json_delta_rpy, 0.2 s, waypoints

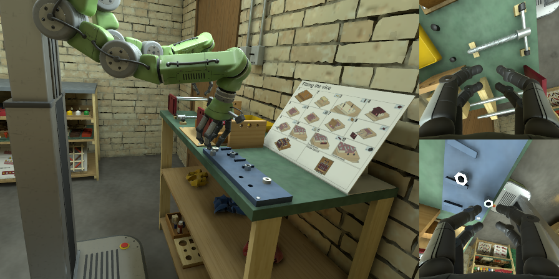R 395 -251 908, -11 23 -97, -90 -44 0, 24, tips 18 -20 147, 18 20 147, -18 20 147, -18 -20 146. L 559 315 998, 0 0 -100, -94 34 0, 24, tips 18 20 147, 18 -20 147, -18 -20 147, -18 20 146. Base. Camera 92 -975 1153, 37 88 -29, 93 -36 8

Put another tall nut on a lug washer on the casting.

{"right": {"position": {"x": 0.1, "y": -0.1, "z": -21.8}, "rotation": {"roll": -0.1, "pitch": 0.1, "yaw": -0.3}, "thumb": {"thumb_x": 0.0, "thumb_y": -0.8, "thumb_z": -0.1}, "index": {"index_x": 0.0, "index_y": -0.1, "index_z": 0.0}, "middle": {"middle_x": 0.0, "middle_y": -0.6, "middle_z": -0.4}, "ring": {"ring_x": 0.0, "ring_y": -0.1, "ring_z": -0.1}}, "left": {"position": {"x": 0.2, "y": 0.7, "z": -0.3}, "grip": 0.18, "index": {"index_x": 0.0, "index_y": -0.1, "index_z": 0.1}, "middle": {"middle_x": 0.0, "middle_y": -0.5, "middle_z": 0.2}, "ring": {"ring_x": 0.0, "ring_y": 0.1, "ring_z": 0.4}}, "base": {"forward": -0.4, "left": -0.8, "turn_left": 0.0}}
